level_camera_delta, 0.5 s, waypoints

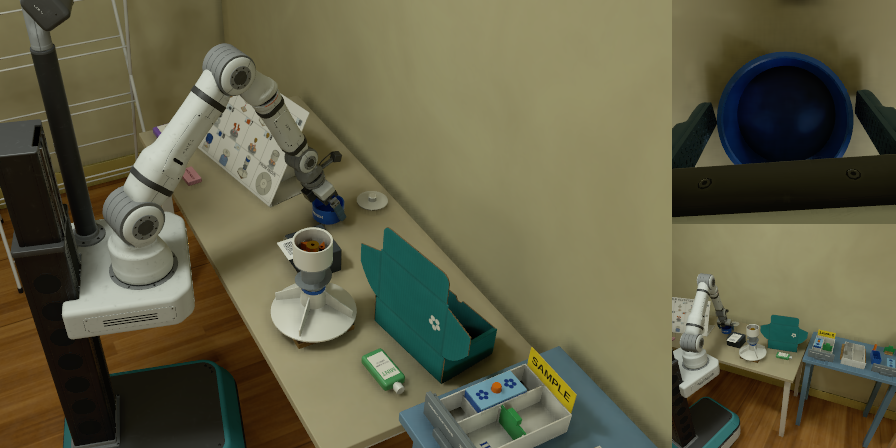R -7 1373 1798, 33 91 25, 61 0 -79, 110. Base. Camera 1409, 1 62 78, 100 -1 0

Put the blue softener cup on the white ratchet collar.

R500500500500500500471 B500500500
